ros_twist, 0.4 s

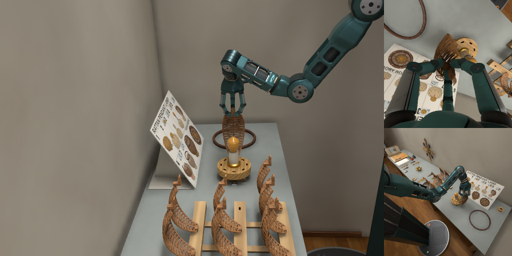R 501 148 245, -2 3 -100, -59 81 3, 15, tips 0 -19 152, 13 7 152, -12 7 152. Base. Camera -319 1245 855, 62 -65 -44, -74 -67 -7

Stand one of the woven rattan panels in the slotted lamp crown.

twist: {linear: {x: 0.000, y: 0.000, z: 0.000}, angular: {x: 0.00, y: 0.00, z: 0.00}}
gripper: {position: 0.033}
thumb: {thumb_x: 0.000, thumb_y: -0.041, thumb_z: 0.007}
index: {index_x: 0.045, index_y: 0.025, index_z: 0.011}
middle: {middle_x: -0.051, middle_y: 0.028, middle_z: 0.011}
cmd_vel: {linear: {x: 0.000, y: 0.000}, angular: {z: 0.000}}
